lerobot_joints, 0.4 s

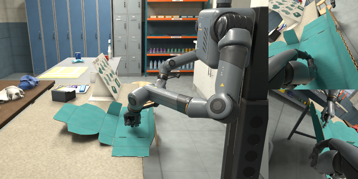R joints -40 55 -6 132 67 -47 -47, 292 -278 822, 1 0 -100, 51 86 1, 0, tips 35 77 95, 30 110 120, 6 40 64, -13 37 59. L joints 7 30 -41 108 41 -61 -25, 440 61 795, -2 4 -100, -38 92 5, 0, tips 35 -77 95, 30 -110 121, 6 -40 64, -13 -38 59. Torso joints 733. Base. Camera 408 1140 1325, 3 -96 -29, -100 -3 0
{"right_j1.pos": -39.6, "right_j2.pos": 55.3, "right_j3.pos": -5.7, "right_j4.pos": 131.8, "right_j5.pos": 67.1, "right_j6.pos": -47.2, "right_j7.pos": -47.4, "right_grip.pos": 0, "right_thumb_x.pos": 35.4, "right_thumb_y.pos": 77.5, "right_thumb_z.pos": 94.8, "right_index_x.pos": 29.5, "right_index_y.pos": 110.1, "right_index_z.pos": 120.1, "right_middle_x.pos": 5.6, "right_middle_y.pos": 40.3, "right_middle_z.pos": 64.5, "right_ring_x.pos": -13.0, "right_ring_y.pos": 37.4, "right_ring_z.pos": 59.4, "left_j1.pos": 7.0, "left_j2.pos": 30.1, "left_j3.pos": -40.6, "left_j4.pos": 108.0, "left_j5.pos": 41.2, "left_j6.pos": -60.9, "left_j7.pos": -25.2, "left_grip.pos": 0, "left_thumb_x.pos": 34.9, "left_thumb_y.pos": -76.9, "left_thumb_z.pos": 94.5, "left_index_x.pos": 29.5, "left_index_y.pos": -110.1, "left_index_z.pos": 120.8, "left_middle_x.pos": 5.6, "left_middle_y.pos": -40.4, "left_middle_z.pos": 64.4, "left_ring_x.pos": -13.0, "left_ring_y.pos": -37.8, "left_ring_z.pos": 59.2, "t1.pos": 733.3, "forward.pos": 0.0, "left.pos": 0.0, "turn_left.pos": 0.0}

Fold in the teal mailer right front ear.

{"right_j1.pos": -27.4, "right_j2.pos": 53.1, "right_j3.pos": -12.5, "right_j4.pos": 129.4, "right_j5.pos": 61.4, "right_j6.pos": -51.3, "right_j7.pos": -38.7, "right_grip.pos": 0, "right_thumb_x.pos": 36.0, "right_thumb_y.pos": 77.2, "right_thumb_z.pos": 95.0, "right_index_x.pos": 29.7, "right_index_y.pos": 110.2, "right_index_z.pos": 120.1, "right_middle_x.pos": 5.6, "right_middle_y.pos": 40.3, "right_middle_z.pos": 64.2, "right_ring_x.pos": -12.8, "right_ring_y.pos": 37.1, "right_ring_z.pos": 59.4, "left_j1.pos": 7.7, "left_j2.pos": 29.6, "left_j3.pos": -41.5, "left_j4.pos": 106.7, "left_j5.pos": 40.0, "left_j6.pos": -62.0, "left_j7.pos": -24.4, "left_grip.pos": 0, "left_thumb_x.pos": 34.9, "left_thumb_y.pos": -76.7, "left_thumb_z.pos": 94.6, "left_index_x.pos": 28.6, "left_index_y.pos": -103.4, "left_index_z.pos": 123.2, "left_middle_x.pos": 5.6, "left_middle_y.pos": -40.4, "left_middle_z.pos": 64.2, "left_ring_x.pos": -12.8, "left_ring_y.pos": -37.5, "left_ring_z.pos": 59.7, "t1.pos": 732.9, "forward.pos": 0.0, "left.pos": 0.0, "turn_left.pos": 0.0}
